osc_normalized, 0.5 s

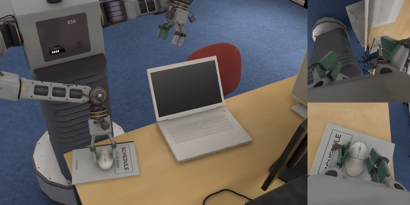R 572 -13 48, 52 -12 -84, -27 -96 -3, 59. L 290 410 292, 21 -46 -86, 98 6 21, 112. Camera 1428 -229 1013, -69 35 -63, 45 90 0

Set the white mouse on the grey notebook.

[-0.009, 0.002, -0.027, -0.003, 0.000, -0.005, 0.19, 0.002, 0.001, -0.001, 0.000, 0.000, 0.000, -1.00]
